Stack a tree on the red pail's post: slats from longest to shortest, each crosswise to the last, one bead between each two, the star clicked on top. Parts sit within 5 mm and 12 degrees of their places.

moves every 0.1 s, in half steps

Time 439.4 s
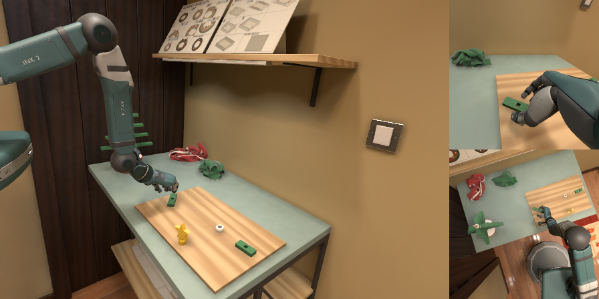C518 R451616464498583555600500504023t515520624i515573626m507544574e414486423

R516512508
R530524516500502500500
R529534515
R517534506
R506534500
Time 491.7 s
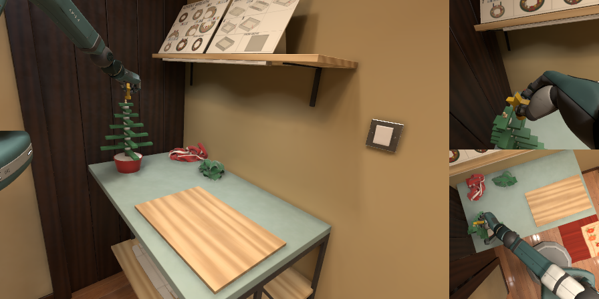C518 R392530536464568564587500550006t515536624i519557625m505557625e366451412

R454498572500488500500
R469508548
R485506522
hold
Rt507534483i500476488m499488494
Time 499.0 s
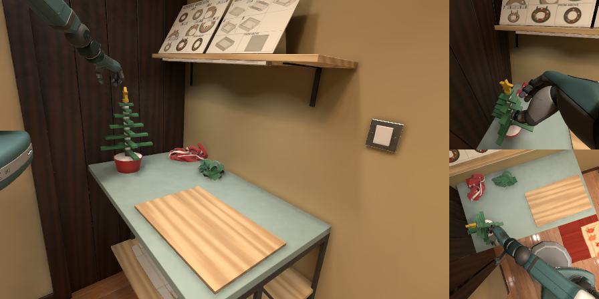C518 R381521513463578551581500559032t515524624i521570625m504571625e359444390

hold
hold
hold
hold
hold
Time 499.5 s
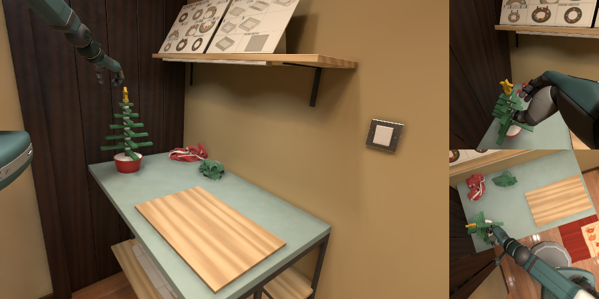C518 R381521513463578551581500559032t515524624i521570625m504571625e359444390

hold
hold
hold
hold
hold
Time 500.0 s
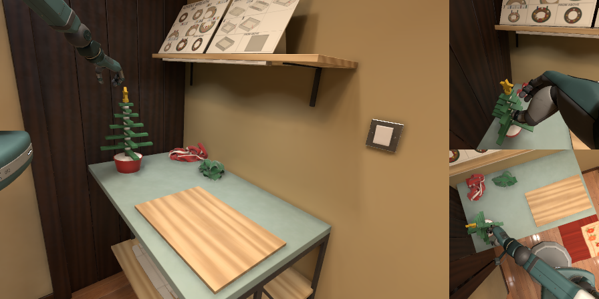C518 R381521513463578551581500559032t515524624i521570625m504571625e359444390

done
